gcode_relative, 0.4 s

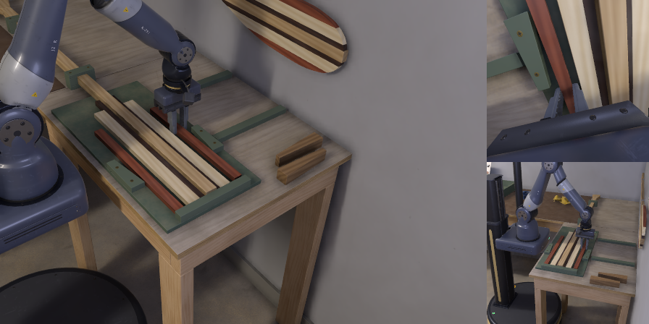R 450 -39 880, 0 0 -100, -100 1 0, 21. Base. Camera -167 -933 1670, 53 55 -64, 76 -65 7

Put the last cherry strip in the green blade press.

G91 G1 X0.4 Y-8.4 Z-0.9 A0.2 B0.0 C0.1 S35.9
